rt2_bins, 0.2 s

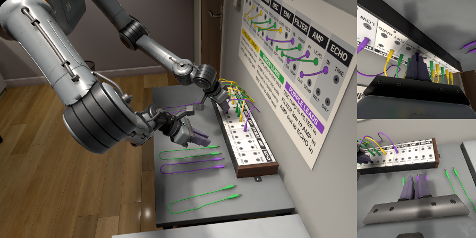R 447 -203 119, 78 8 -62, 10 -99 0, 16. L 569 13 86, 46 22 -86, -47 88 -3, 6. Base. Camera 335 -827 729, 3 78 -63, 99 -9 -5

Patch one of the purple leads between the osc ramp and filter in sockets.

0 128 128 128 128 128 128 213 126 131 124 128 128 128 255 128 128 128
